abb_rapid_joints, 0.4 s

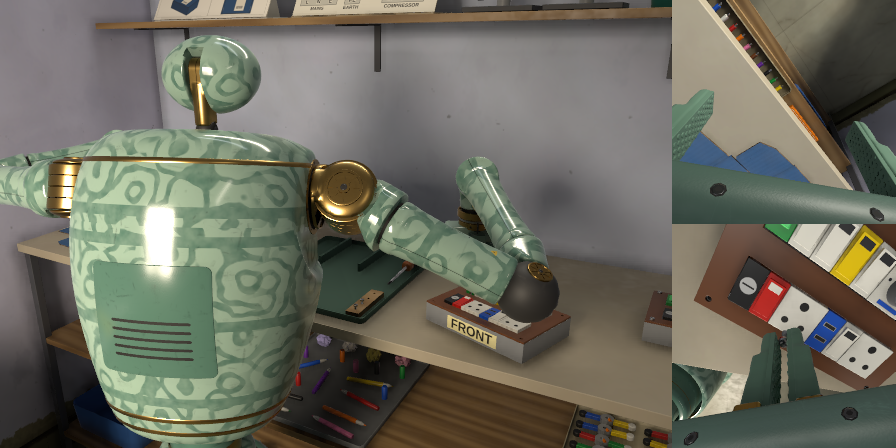R joints -20 61 48 133 138 -147 -105, 309 -454 108, 1 1 -100, 10 -100 -1, 7. L joints 84 74 -67 120 128 -119 107, 438 351 126, -1 0 -100, -37 93 0, 110. Torso joints 213. Base. Camera -817 -398 595, 93 18 -31, 18 -98 -2
T_ROB_R: MoveAbsJ [-20.5,60.7,48.2,133.0,138.2,-147.4,-104.9], vmax, fine, tool0;
T_ROB_R: g_MoveTo 7.5;
T_ROB_L: MoveAbsJ [84.2,74.0,-66.6,120.4,128.1,-118.8,107.2], vmax, fine, tool0;
T_ROB_L: g_MoveTo 110.0;
Set_torso [213.3];
Set_base [0.0,0.0,0.0];

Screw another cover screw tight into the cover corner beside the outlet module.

T_ROB_R: MoveAbsJ [-35.8,47.3,70.0,128.8,140.0,-152.9,-162.5], vmax, fine, tool0;
T_ROB_R: g_MoveTo 0.4;
T_ROB_L: MoveAbsJ [84.1,73.9,-66.7,120.3,128.0,-118.9,107.2], vmax, fine, tool0;
Set_base [0.0,0.1,0.0];
